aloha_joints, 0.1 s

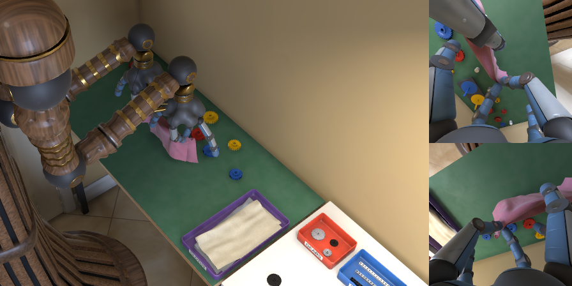R joints -100 15 79 106 -16 -109 -18, 485 16 934, 0 0 -100, 82 57 0, 1, tips 0 -6 175, 116 0 177, 1 15 174, -115 0 177. L joints 41 -15 -40 123 -11 -110 29, 433 197 934, -1 0 -100, -82 -57 0, 0, tips 0 12 175, 116 0 177, 0 -8 173, -116 0 177. Torso joints 575. Base. Camera 19 -1105 2297, 30 59 -75, 90 -43 3
[0.721, -0.269, -0.700, 2.138, -0.185, -1.928, 0.509, 0.00, 0.000, 0.012, 0.175, 0.116, 0.000, 0.177, 0.000, -0.008, 0.173, -0.116, 0.000, 0.177, -1.740, 0.268, 1.372, 1.855, -0.274, -1.895, -0.323, 0.01, 0.000, -0.006, 0.175, 0.116, 0.000, 0.177, 0.001, 0.015, 0.174, -0.115, 0.000, 0.177, 0.575, 0.000, 0.000, 0.000]

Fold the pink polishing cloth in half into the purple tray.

[0.721, -0.270, -0.699, 2.139, -0.183, -1.926, 0.507, 0.00, 0.000, 0.007, 0.172, 0.116, 0.000, 0.177, 0.000, -0.003, 0.169, -0.116, 0.000, 0.177, -1.740, 0.268, 1.370, 1.854, -0.277, -1.895, -0.322, 0.00, 0.000, -0.001, 0.172, 0.116, 0.000, 0.177, 0.000, 0.007, 0.169, -0.115, 0.000, 0.177, 0.575, 0.000, 0.000, -0.025]
